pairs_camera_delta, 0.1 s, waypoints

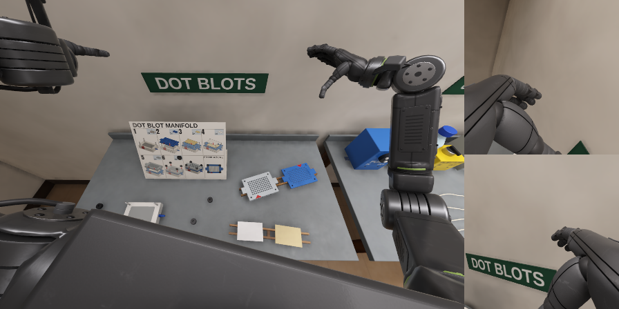R 217 -220 424, -83 21 52, -11 -97 22, 81, tips 13 -32 89, 18 110 90, 3 110 91, -11 111 88, -26 105 70. L -338 -230 353, 11 -49 86, 99 6 -9, 81, tips 13 10 103, 18 -89 104, 3 -89 105, -11 -90 102, -24 -88 86. Base. Camera 746, 0 -55 -83

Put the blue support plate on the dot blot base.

R: position x=+16 y=+39 z=+42 rotation rx=-1.6 ry=+7.3 rz=-4.6 thumb thumb_x=-1 thumb_y=+0 thumb_z=+0 index index_x=+0 index_y=+0 index_z=+0 middle middle_x=+0 middle_y=-1 middle_z=+0 ring ring_x=+0 ring_y=+0 ring_z=+0 little little_x=+0 little_y=+0 little_z=+0 | L: position x=+0 y=+1 z=-1 rotation rx=+0.1 ry=+0.0 rz=+0.0 | base forward=+0 left=+0 turn_left=+0.0
